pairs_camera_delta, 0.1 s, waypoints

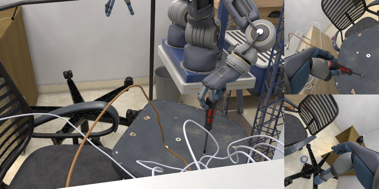R -91 -337 1220, 0 86 51, -98 9 -15, 81, tips 13 -10 103, 18 89 104, 3 90 105, -11 90 102. L 189 24 817, -5 87 49, 94 -13 33, 21, tips 12 -20 104, 20 -52 104, 5 -55 105, -8 -37 47. Camera 1289, 1 -86 -51

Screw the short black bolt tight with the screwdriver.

R: rotation rx=-0.1 ry=-0.1 rz=+0.0 | L: position x=+1 y=+1 z=-1 rotation rx=+0.2 ry=-24.9 rz=-14.9 grip=-15 thumb thumb_x=+0 thumb_y=-21 thumb_z=-7 index index_x=-1 index_y=+4 index_z=-1 middle middle_x=-1 middle_y=+17 middle_z=-8 ring ring_x=+0 ring_y=+1 ring_z=+1
